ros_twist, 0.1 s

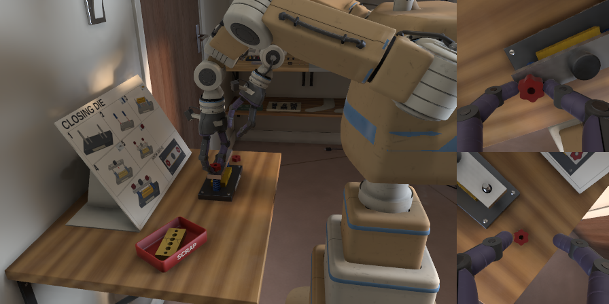R 417 -154 891, 45 14 -88, 63 -75 20, 44, tips 0 -30 146, 0 30 146. L 430 50 870, 0 1 -100, -37 -93 -1, 25, tips 0 19 146, 0 -22 146. Base. Camera 211 862 1301, 20 -88 -43, -98 -20 -4

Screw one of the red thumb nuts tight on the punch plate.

right_twist: {linear: {x: 0.000, y: 0.000, z: 0.000}, angular: {x: 0.00, y: 0.00, z: 0.00}}
right_gripper: {position: 0.043}
right_thumb: {thumb_x: 0.000, thumb_y: 0.000, thumb_z: 0.000}
right_index: {index_x: 0.000, index_y: 0.000, index_z: 0.000}
left_twist: {linear: {x: -0.003, y: 0.008, z: -0.004}, angular: {x: -0.02, y: 0.03, z: -1.93}}
left_gripper: {position: 0.010}
left_thumb: {thumb_x: 0.000, thumb_y: 0.000, thumb_z: 0.000}
left_index: {index_x: 0.000, index_y: 0.000, index_z: 0.000}
cmd_vel: {linear: {x: 0.000, y: 0.000}, angular: {z: 0.00}}
